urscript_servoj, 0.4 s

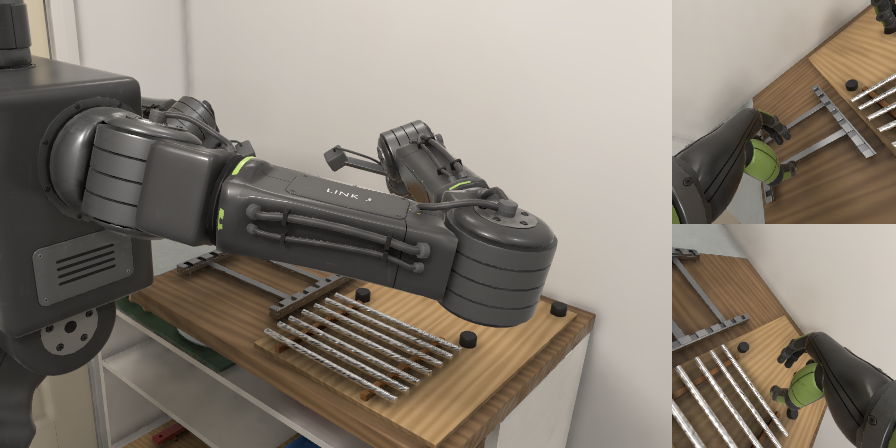R joints 72 66 -73 119 64 -62 34, 474 -229 124, 0 0 -100, 93 37 0, 36, tips 15 21 124, 24 72 125, 7 73 125, -10 40 66, -22 39 60. L joints 76 24 -84 127 43 -105 97, 395 31 114, -1 0 -100, -100 -5 1, 34, tips 15 -22 124, 24 -71 126, 6 -71 125, -10 -40 66, -21 -39 59. Torso joints 405. Base. Camera -278 -701 524, 73 58 -37, 64 -77 4
servoj([1.2573, 1.1463, -1.2755, 2.0704, 1.1164, -1.0832, 0.5936]) # right
rq_move(159) # right
set_thumb([0.015, 0.021, 0.124]) # right
set_index([0.024, 0.072, 0.125]) # right
set_middle([0.007, 0.073, 0.125]) # right
set_ring([-0.010, 0.040, 0.066]) # right
set_little([-0.022, 0.039, 0.060]) # right
servoj([1.3275, 0.4108, -1.4615, 2.2207, 0.7552, -1.8403, 1.6963]) # left
rq_move(165) # left
set_thumb([0.015, -0.022, 0.124]) # left
set_index([0.024, -0.071, 0.126]) # left
set_middle([0.006, -0.071, 0.125]) # left
set_ring([-0.010, -0.040, 0.066]) # left
set_little([-0.021, -0.039, 0.059]) # left
set_torso([0.405])
set_base([0.000, 0.000, 0.0000])

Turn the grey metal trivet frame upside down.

servoj([1.2566, 1.1515, -1.2749, 2.0736, 1.1176, -1.0803, 0.5927]) # right
rq_move(158) # right
set_thumb([0.014, 0.021, 0.124]) # right
set_index([0.024, 0.073, 0.125]) # right
set_middle([0.007, 0.072, 0.125]) # right
set_ring([-0.010, 0.041, 0.066]) # right
set_little([-0.021, 0.039, 0.060]) # right
servoj([1.3283, 0.4063, -1.4622, 2.2214, 0.7554, -1.8454, 1.6995]) # left
rq_move(164) # left
set_index([0.024, -0.071, 0.125]) # left
set_ring([-0.010, -0.040, 0.067]) # left
set_base([0.015, 0.027, -0.0117])
